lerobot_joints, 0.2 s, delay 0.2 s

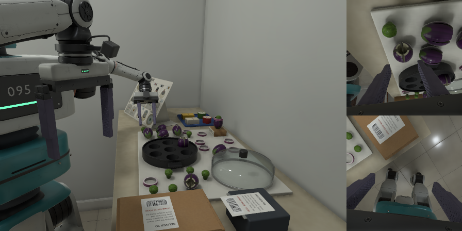R joints 109 5 -75 102 -68 102 -78, 302 41 257, 0 0 -100, 0 -100 0, 128. L joints 75 136 -106 70 143 -91 -124, 26 627 89, 42 -46 -78, 73 68 0, 60. Torso joints 377. Base. Camera 707 -259 455, -49 82 -28, 85 52 2
{"right_j1.pos": 108.7, "right_j2.pos": 5.0, "right_j3.pos": -74.6, "right_j4.pos": 101.6, "right_j5.pos": -67.8, "right_j6.pos": 102.0, "right_j7.pos": -78.4, "right_grip.pos": 100, "left_j1.pos": 75.5, "left_j2.pos": 136.2, "left_j3.pos": -105.9, "left_j4.pos": 69.7, "left_j5.pos": 142.9, "left_j6.pos": -90.7, "left_j7.pos": -124.5, "left_grip.pos": 47, "t1.pos": 376.9, "forward.pos": 0.0, "left.pos": 0.0, "turn_left.pos": 0.0}

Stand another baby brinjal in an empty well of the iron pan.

{"right_j1.pos": 108.7, "right_j2.pos": 5.0, "right_j3.pos": -74.6, "right_j4.pos": 101.6, "right_j5.pos": -67.8, "right_j6.pos": 102.0, "right_j7.pos": -78.4, "right_grip.pos": 100, "left_j1.pos": 79.4, "left_j2.pos": 134.5, "left_j3.pos": -110.4, "left_j4.pos": 68.0, "left_j5.pos": 141.3, "left_j6.pos": -89.0, "left_j7.pos": -126.3, "left_grip.pos": 47, "t1.pos": 376.9, "forward.pos": 0.0, "left.pos": 0.0, "turn_left.pos": 0.0}
